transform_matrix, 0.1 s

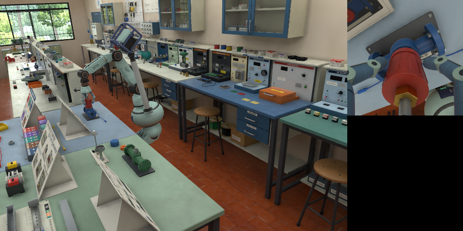R 400 235 994, -1 0 -100, -61 -80 0, 61, tips 0 -38 147, 33 20 147, -34 19 146. Base. Camera 17 2607 1723, -14 -92 -37, -98 17 -5
matrix: 0.796 -0.605 -0.006 0.400 -0.605 -0.796 0.004 0.235 -0.007 0.000 -1.000 0.994; gripper: 0.061; thumb: 0.000 -0.038 0.147; index: 0.033 0.020 0.147; middle: -0.034 0.019 0.146
base: 0.000 0.000 0.000

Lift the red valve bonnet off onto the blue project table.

matrix: 0.718 -0.696 -0.006 0.399 -0.696 -0.718 0.005 0.235 -0.008 0.001 -1.000 0.994; index: 0.034 0.020 0.147
